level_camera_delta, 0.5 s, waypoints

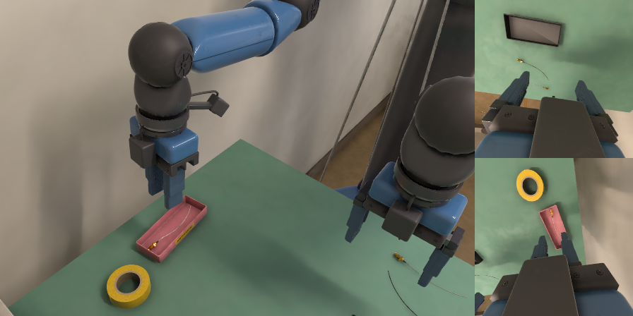R -93 445 420, -5 100 -6, -72 1 70, 30. L 223 436 314, 0 100 0, -77 0 64, 94. Camera 553, 3 66 75, 100 -4 0

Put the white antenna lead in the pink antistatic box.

R500482501501500499540 L500500500
